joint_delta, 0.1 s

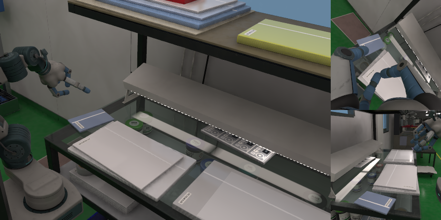R joints -87 122 -44 118 -54 55 105, 355 187 1147, 71 7 -70, 12 -99 3, 144, tips 0 -68 157, -5 0 142, 0 95 157, -31 0 158. Torso joints 503. Camera -451 -869 1806, 71 49 -51, 60 -80 6

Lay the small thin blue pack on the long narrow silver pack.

R507522583469432482327501t500499500i491500492m500500500r499500501
